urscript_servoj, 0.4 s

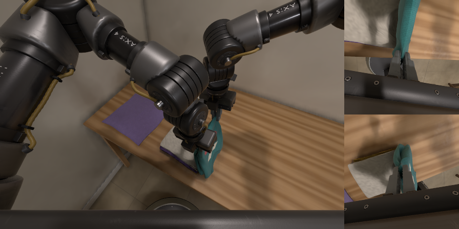R joints 118 12 -123 112 -68 24 37, 451 -170 211, -11 -20 -97, -54 -81 23, 7. L joints 109 -7 -99 124 -60 -5 9, 326 -90 210, 7 -30 -95, -55 -81 21, 7. Torso joints 725. Base. Head 0 52. Camera 125 0 644, 61 0 -79, 0 -100 0
servoj([2.0650, 0.2124, -2.1420, 1.9617, -1.1789, 0.4127, 0.6384]) # right
rq_move(239) # right
servoj([1.9059, -0.1270, -1.7270, 2.1659, -1.0443, -0.0906, 0.1546]) # left
rq_move(240) # left
set_torso([0.725])
set_base([0.000, 0.000, 0.0000])
set_head([0.0004, 0.9086])

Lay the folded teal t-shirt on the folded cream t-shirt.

servoj([1.9734, 0.1212, -2.1457, 1.8262, -1.2039, 0.3960, 0.6056]) # right
rq_move(244) # right
servoj([1.8254, -0.0340, -1.8096, 2.1923, -0.9923, -0.1809, 0.0407]) # left
rq_move(244) # left
set_torso([0.726])
set_base([0.000, 0.000, 0.0001])
set_head([-0.0011, 0.9088])
